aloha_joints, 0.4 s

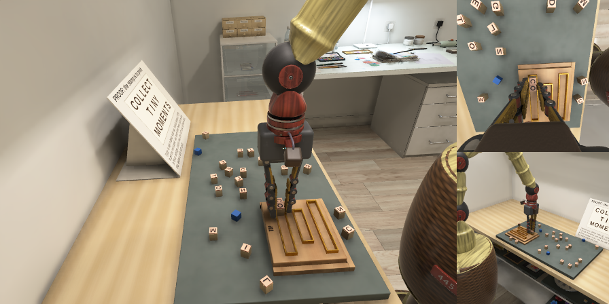R joints 27 9 35 104 1 32 82, 454 -217 69, 0 1 -100, -94 35 0, 20. Torso joints 172. Camera 703 157 472, -30 -80 -53, -93 38 -5
[0.478, 0.150, 0.618, 1.814, 0.013, 0.560, 1.438, 0.15, 0.172]

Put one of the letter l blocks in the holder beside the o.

[0.478, 0.135, 0.608, 1.819, 0.011, 0.579, 1.440, 0.17, 0.172]
